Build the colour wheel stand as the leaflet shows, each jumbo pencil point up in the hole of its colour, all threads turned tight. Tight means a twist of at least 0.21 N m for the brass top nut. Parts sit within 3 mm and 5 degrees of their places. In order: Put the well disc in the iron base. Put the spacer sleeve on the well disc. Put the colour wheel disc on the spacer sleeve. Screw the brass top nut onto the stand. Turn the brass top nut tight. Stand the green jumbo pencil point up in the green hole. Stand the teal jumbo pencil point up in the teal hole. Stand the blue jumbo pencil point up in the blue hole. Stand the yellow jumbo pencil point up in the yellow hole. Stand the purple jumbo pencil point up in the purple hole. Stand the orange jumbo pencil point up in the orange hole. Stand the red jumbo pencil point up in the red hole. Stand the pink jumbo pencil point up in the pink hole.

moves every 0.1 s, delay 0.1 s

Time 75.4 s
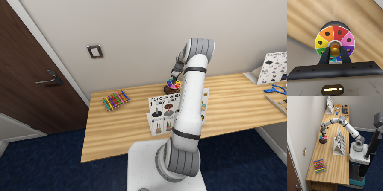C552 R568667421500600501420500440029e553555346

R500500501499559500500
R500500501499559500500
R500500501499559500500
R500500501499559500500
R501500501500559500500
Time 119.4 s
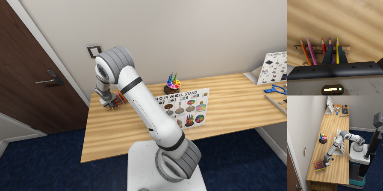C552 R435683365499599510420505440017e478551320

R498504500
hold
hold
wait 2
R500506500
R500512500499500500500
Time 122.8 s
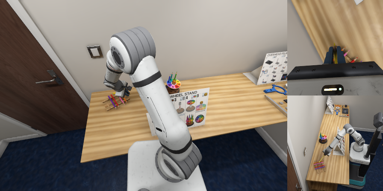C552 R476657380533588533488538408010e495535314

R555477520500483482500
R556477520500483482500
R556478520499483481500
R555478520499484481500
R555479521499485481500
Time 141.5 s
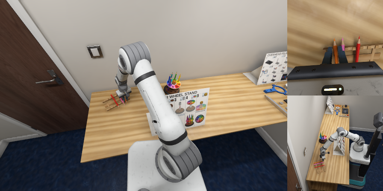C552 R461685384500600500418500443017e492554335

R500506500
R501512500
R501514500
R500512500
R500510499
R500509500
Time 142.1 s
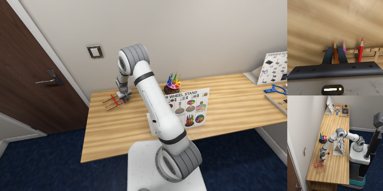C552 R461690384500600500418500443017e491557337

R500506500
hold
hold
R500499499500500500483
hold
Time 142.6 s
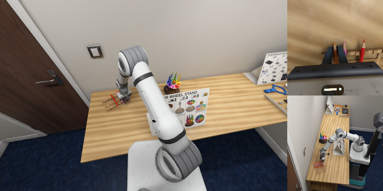C552 R461693384500600500418500443017e491559338

hold
hold
hold
hold
R500489500
R502477501501498499500
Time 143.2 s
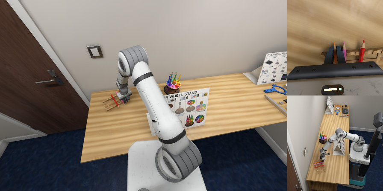C552 R461693384500600500418500443010e491559338

R511465503503490493500
R523459504505481486500
R533458507506477482500
R541460509505477480500
R547463510504478479500
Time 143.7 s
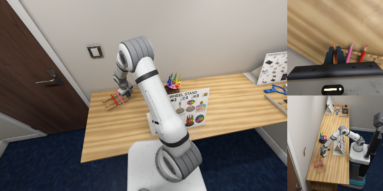C552 R471674386518598509437518424010e494548330

R551465511503478479500
R553467511502479480500
R554469512502480480500
R555471512501480480500
R555472512500481480500
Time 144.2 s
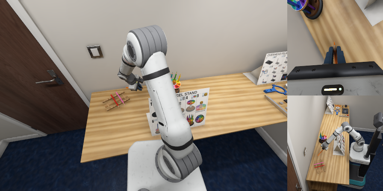C552 R498657392544586525480537409010e502538323

R556473512499482480500
R556475512499483479500
R556476513498483479500
R556476513498484478500
R556476513497484478500
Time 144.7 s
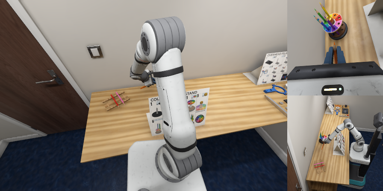C552 R526643398561568540522534409010e512532320

R556477513497485478500
R556478515497486477500
R556479516497486476500
R556481517498487476500
R555483517499488475500
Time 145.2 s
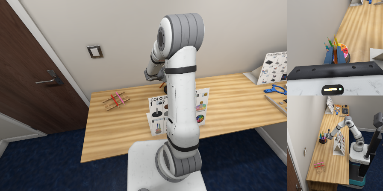C552 R558631407572541556557511419010e525531322

R552487520503489476500
R547492521506490477500
R538500520511490482500
R527507517514491487500
R514512510512493492500
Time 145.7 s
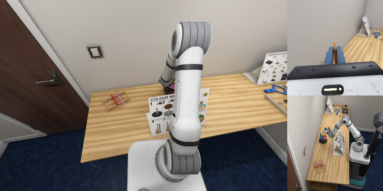C552 R580628417570506571572498430010e538541335

R504513504507496496500
R500511501
R500510500
R501510500
R500508500
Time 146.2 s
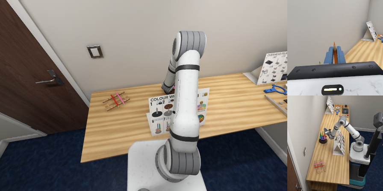C552 R581634418567500574574500433010e540548342

hold
hold
hold
R500511499
R500523499
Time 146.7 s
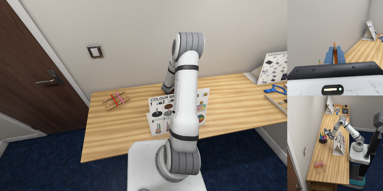C552 R581635418567499574574500433010e540548342

R500531500
R500531500
R500525499
R500519500
R500514500
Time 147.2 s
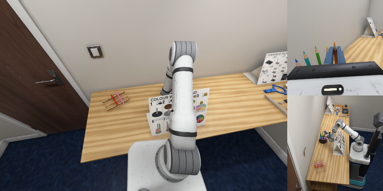C552 R581650418567499574574500433010e540559350

R500511500
R500506500
hold
hold
R500501499500500500510
R500501499500500500507
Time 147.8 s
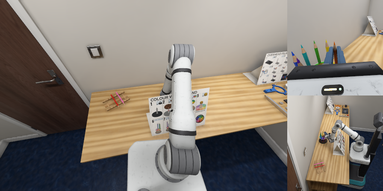C552 R581653418567499574574500433010e540563353

hold
hold
hold
R500499500
hold
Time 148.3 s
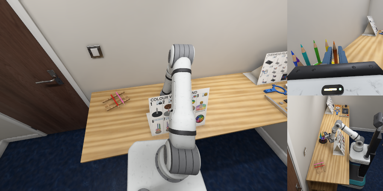C552 R581654418567499574574500433017e541564353

hold
R492499494
R484500487500501501500
R479501481501507506500
R479503479503513511500
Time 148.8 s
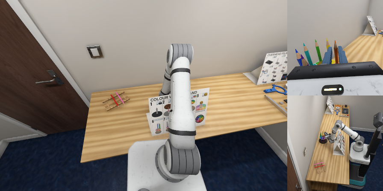C552 R578654416568500574574500432017e538563353

R475504478504517515500
R470506477505518517500
R462506477505519519500
R456507479506518520500
R450507481506517520500
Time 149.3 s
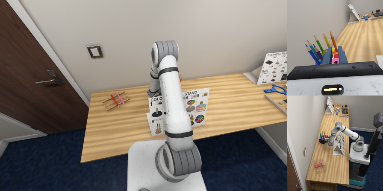C552 R561656403584518550546525415017e516556346

R447507482506515520500
R445508484505514520500
R444507486505513520500
R444508488505512519500
R443508489505511519500
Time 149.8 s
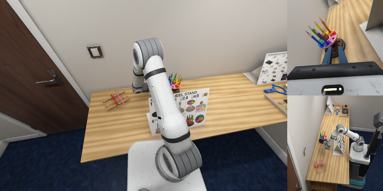C552 R533660394584544532511544411017e501552337

R443508490505511518500
R442507490504511518500
R442508490503510519500
R442508491503510519500
R442509492503511519500
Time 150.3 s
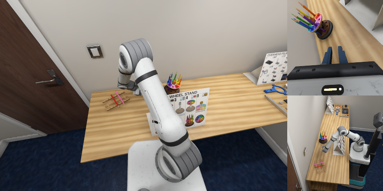C552 R503664389571567521480549415017e492550330

R441509492502511519500
R441510492502510519500
R441511492501510519500
R441512492500511520500
R441514493500511521500
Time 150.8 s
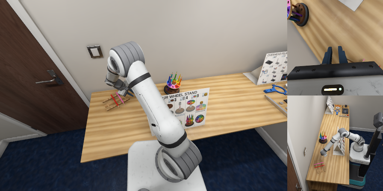C552 R473670384549586512449540423017e485552327

R443516494499512522500
R446518494498512522500
R452522495498512522500
R460524496498511522500
R473522498498509518500
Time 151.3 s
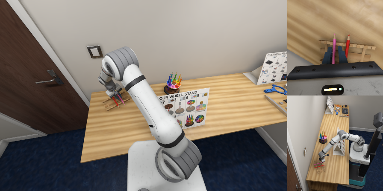C552 R446679380516599503424514436017e481557329

R485517500498507514500
R493510500499504508500
hold
hold
hold
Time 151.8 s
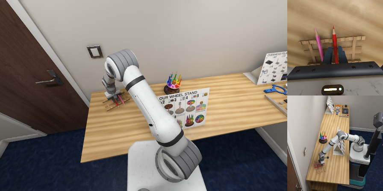C552 R440685380500600500418500443017e481559331

R501506500
R501512500
R500514500
R499512500
R500511499
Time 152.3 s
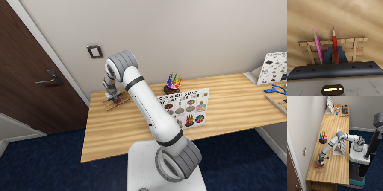C552 R440689380500600500418500443017e481561332

R500509500
R500505500
hold
hold
R500500500500500500483
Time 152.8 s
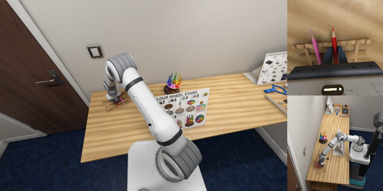C552 R440693380500600500418500443017e479564333

hold
hold
hold
hold
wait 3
R500489500
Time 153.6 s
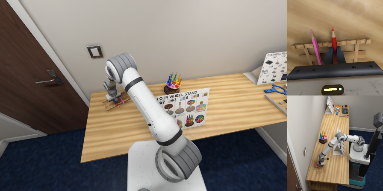C552 R440693380500600500418500443010e479564333

R502478500500499499500
R512465502501493493500
R524459504503487486500
R536458506503484481500
R545462507503484480500
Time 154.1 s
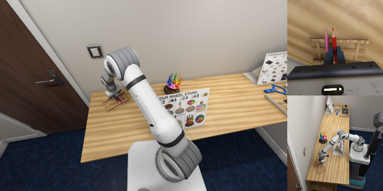C552 R446678381512599504426511433010e482556329

R550466509502485480500
R552470510501486481500
R554473510500486481500
R555475510499486482500
R556476510499487482500
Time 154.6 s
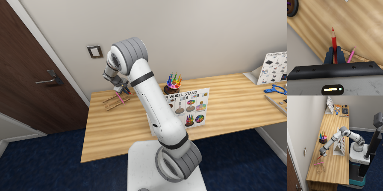C552 R475661386544589514457534416010e491545325

R556477510498488482500
R556479510498488483500
R556480511497488483500
R557481510497488483500
R557481511496489483500
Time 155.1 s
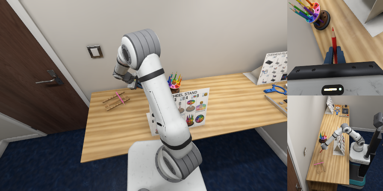C552 R504650392564574522487539409010e500540324

R557482511495489482500
R556483511495489482500
R556484511495489482500
R557484511495490482500
R557485512494491481500
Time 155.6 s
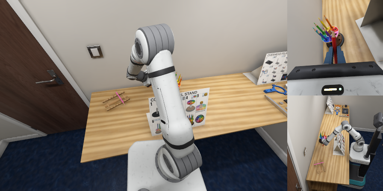C552 R530642397578556529513531406010e508538326

R556486513494491480500
R556488513494492479500
R556490514494492479500
R555494516495493478500
R552498517497493477500
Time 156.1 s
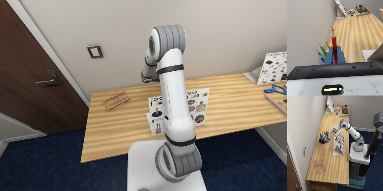C552 R559636404588530537534512407010e518540332

R542505516500494477500
R531511514502495480500
R517514509502497487500
R507513504
R501510500
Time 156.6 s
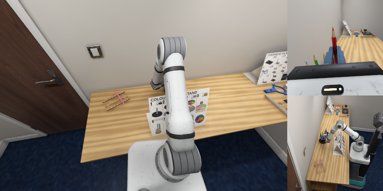C552 R576641411590501543543500410010e527555347

R500509499
R500509500500500499500
R500507500
R500504500
hold
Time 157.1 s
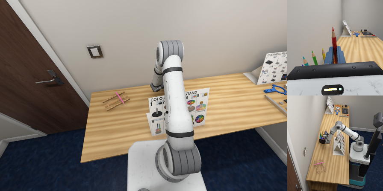C552 R576644411590500543543500410010e527558349

hold
hold
R500511499
R500522499
R499530500
R499531500
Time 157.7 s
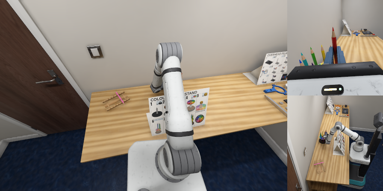C552 R576650410590500543543500410010e526565353

R500526500
R500519500
R500514500
R500510499
R500506500
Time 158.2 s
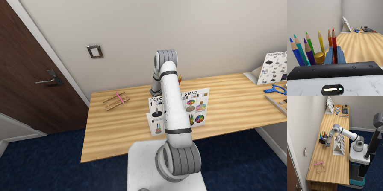C552 R575661411590500543543500410010e526573357

hold
hold
R500500500500500501510
R500500500500500501507
R500500500
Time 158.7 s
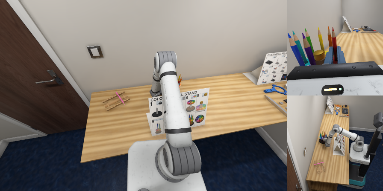C552 R575663411590500543543500410017e526574358

hold
hold
hold
hold
R499500499
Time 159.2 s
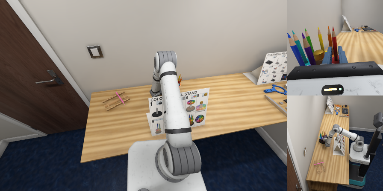C552 R575663411590501543543500410017e526574358

R490500495
R479499489501500501500
R466498480505503509500
R458499474509506518500
R451500474511509523500
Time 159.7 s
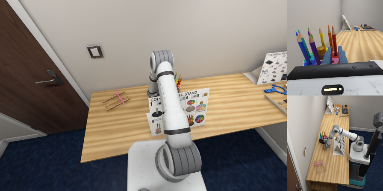C552 R567663406591504542542505409017e519571355

R447502477511510525500
R443504482511510526500
R441505485510511526500
R440506488509511525500
R440507490508511524500
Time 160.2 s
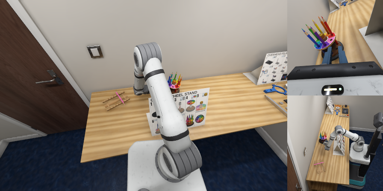C552 R540664395588536531518536409017e503558343

R439508492508512524500
R438508494507512524500
R438509495506512523500
R438509495504513523500
R437510496503513524500
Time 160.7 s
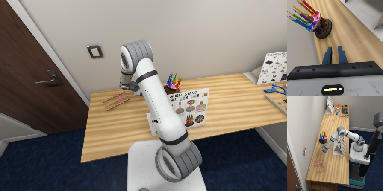C552 R508668391572566522482548414017e494552334

R436510497503513524500
R438511497502513524500
R439513497501513524500
R442514497499513524500
R446516497498513524500
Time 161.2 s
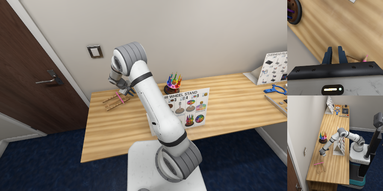C552 R476673389544589511445537425017e488553331

R451519498498513524500
R458520499498513523500
R470520500497511520500
R480517500498508516500
R490510501499505510500
